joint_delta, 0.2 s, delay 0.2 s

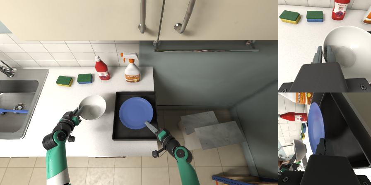R joints -3 5 71 58 -38 18, 438 -46 992, 65 57 -51, -39 -32 -86, 3. L joints 20 16 74 22 -44 -21, 516 323 1034, 77 0 -64, 10 -99 12, 11. Torso joints 507. Base. Head 0 63. Camera 263 0 1724, 45 0 -89, 0 -100 0

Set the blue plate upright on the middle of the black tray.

R465530486341485646497 L502500500505498499489 B500500500 E501500
